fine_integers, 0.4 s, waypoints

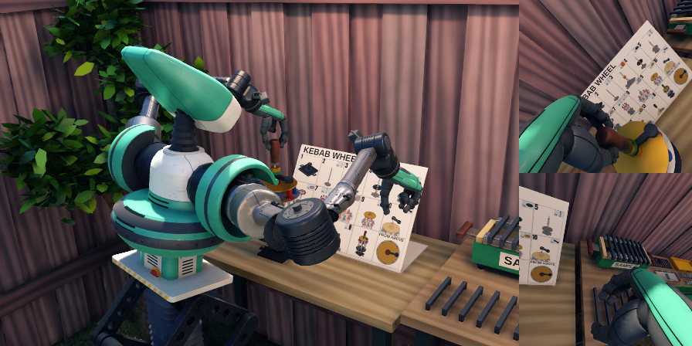R 390 -392 302, 5 16 -99, 94 -34 -1, 34, tips 15 22 124, 24 71 126, 6 71 126, -10 40 66, -22 39 59. L 406 50 369, 0 0 -100, -99 14 0, 26, tips 15 -26 125, 24 -67 126, 6 -68 125, -10 -43 56, -22 -42 50. Base. Camera -680 -1113 888, 62 70 -36, 74 -67 -5
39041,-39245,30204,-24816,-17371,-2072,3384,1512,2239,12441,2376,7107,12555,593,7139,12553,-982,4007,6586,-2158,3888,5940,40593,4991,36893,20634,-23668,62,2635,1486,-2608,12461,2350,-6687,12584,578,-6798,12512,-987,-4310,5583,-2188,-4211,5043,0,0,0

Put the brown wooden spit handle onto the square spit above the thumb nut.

39047,-39232,30204,-24815,-17372,-2070,3359,1526,2316,12442,2373,7111,12553,590,7144,12549,-985,4026,6585,-2093,3964,5857,40602,4970,36566,20638,-23669,62,1121,1660,-4053,12112,2309,-5880,12370,569,-6234,12340,-1011,-4254,5568,-2151,-4213,5033,-4,6,-1
